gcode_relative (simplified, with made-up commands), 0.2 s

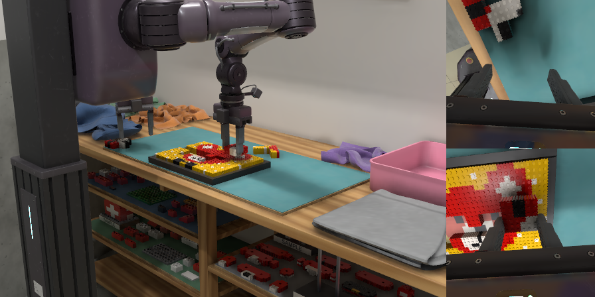R 404 -72 78, 0 -1 -100, -2 -100 1, 46. L 325 290 69, 0 -1 -100, 93 -37 1, 82. Base. Camera -691 -1253 538, 64 72 -28, 74 -67 -2

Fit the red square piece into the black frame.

T1 G91 G1 X-12.0 Y48.4 Z0.5 A0.2 B0.1 C0.5 S36.2
T2 G91 G1 X-5.8 Y46.6 Z-6.8 A-0.4 B0.5 C12.8 S82.1
